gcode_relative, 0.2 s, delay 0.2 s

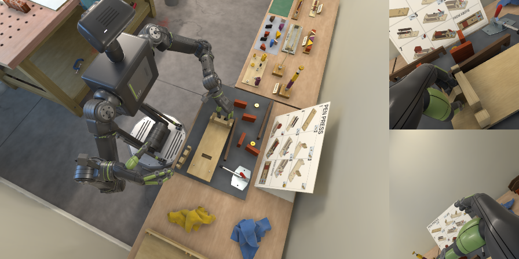R 372 -319 424, 47 88 -9, 88 -47 5, 96, tips 15 -12 123, 21 106 124, 4 106 125, -13 107 122, -28 104 102. L 489 75 51, 4 -26 -96, -99 9 -6, 11, tips 19 -32 124, 25 -59 125, 5 -57 124, -10 -43 56, -22 -42 51. Base. Camera 552 -429 1030, -17 36 -92, 92 38 -2

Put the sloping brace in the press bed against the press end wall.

T2 G91 G1 X0.0 Y0.0 Z0.0 A-1.0 B-0.7 C0.0 S0.5
